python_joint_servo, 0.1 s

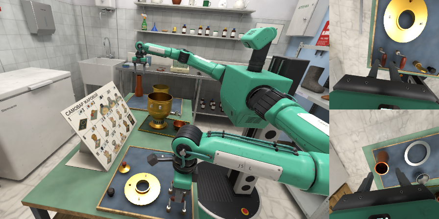R joints 106 39 -100 48 -81 99 -71, 749 -455 232, 0 0 -100, -98 19 0, 66. L joints 120 85 -122 107 92 -87 14, 478 528 84, 0 -1 -100, -13 -99 1, 30. Torso joints 535. Base. Camera 557 852 541, -3 -90 -44, -100 0 8
right.servo_j([1.854, 0.687, -1.737, 0.834, -1.414, 1.724, -1.236])
right.gripper.move(0.066)
left.servo_j([2.090, 1.477, -2.127, 1.868, 1.608, -1.515, 0.248])
left.gripper.move(0.030)
torso.move(0.535)
base.move(0.000, 0.000, 0.000)

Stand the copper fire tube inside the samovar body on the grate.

right.servo_j([1.844, 0.668, -1.739, 0.781, -1.423, 1.715, -1.272])
